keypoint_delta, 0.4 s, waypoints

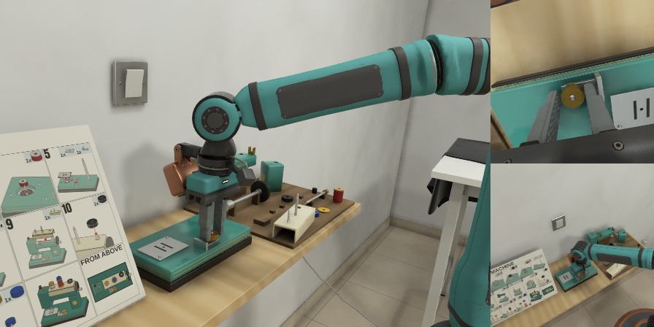R -39 342 732, 0 100 0, -56 0 -83, 30. Base. Camera 405, 2 27 96, 100 -7 0

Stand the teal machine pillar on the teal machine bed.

R499472500501500501503500500 B500500500
